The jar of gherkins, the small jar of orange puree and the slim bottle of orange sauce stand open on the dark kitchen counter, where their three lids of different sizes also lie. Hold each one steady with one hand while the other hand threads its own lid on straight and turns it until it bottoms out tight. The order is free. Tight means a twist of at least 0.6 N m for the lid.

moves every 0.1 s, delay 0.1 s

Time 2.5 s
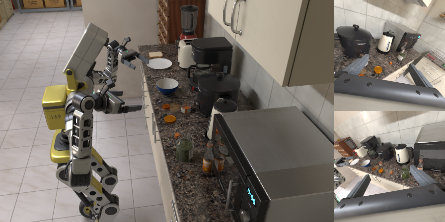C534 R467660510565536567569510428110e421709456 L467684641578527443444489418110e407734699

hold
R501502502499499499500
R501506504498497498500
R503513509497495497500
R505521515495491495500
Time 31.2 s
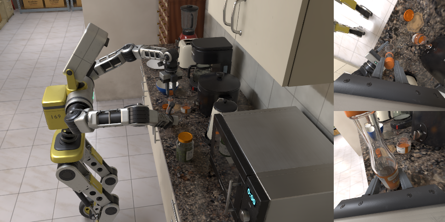C534 R507750611513548587599500485045e473680512 L507711608501600500588499547026e451670651

L500514500
L500511500
L500509500
L500505500
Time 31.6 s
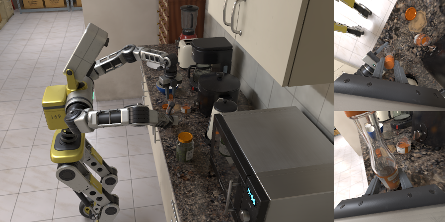C534 R507750611513548587599500485045e473680512 L507717608501600500588499547026e451672653

hold
hold
L501504500499516500500
L500504500499533500500
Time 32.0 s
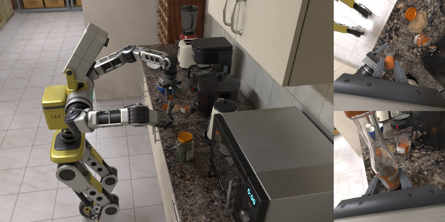C534 R507750611513548587599500485045e473680512 L506717608501600500590499544026e451672653

L500504500500544500500
L500503499500551500500
L501503499500554501500
L500503499499555501500
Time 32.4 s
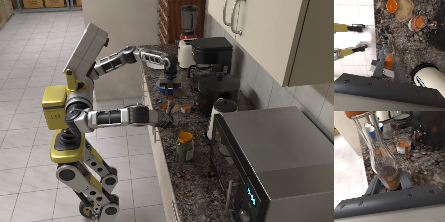C534 R507750611514548587599500485045e473680512 L507717608501600500598499479026e452674653

L500503499499555501500
L500503500499555500500
L500503499499555501500
L499503500500555501500
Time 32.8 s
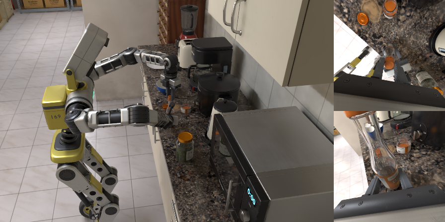C534 R507750611513548587599500485045e473680512 L507717608501600500560500420026e452675653

L499503499500555501500
L499502500499555501500
L500502500499555501500
L500502500500555501500
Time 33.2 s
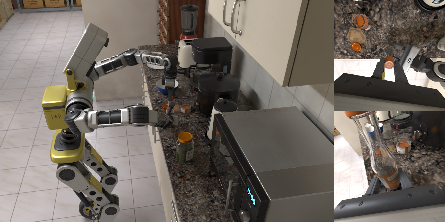C534 R507750611513548587599500485045e473680512 L507717608500600500474500404026e453678654

L499502500500555501500
L499502500500555501500
L499502500500555501500
L500502500500555501500
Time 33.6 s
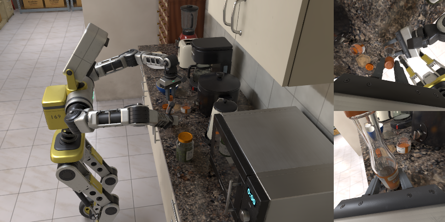C534 R507750611513548587599500485045e473680512 L507717608500600500412500453026e454679653

L500501500500555501500
L500501501500555501500
L500501501500555500500
L500501500500554500500
